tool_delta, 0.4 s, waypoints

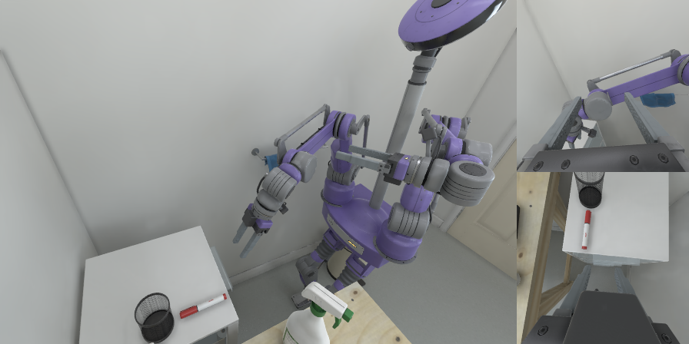R -11 590 468, -39 91 -13, -45 -7 89, 44. L 248 283 532, -77 11 63, 64 16 75, 80. Camera 733, 4 56 83, 100 -7 0

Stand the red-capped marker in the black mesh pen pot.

R546453560506505501500 L500500500500500500500
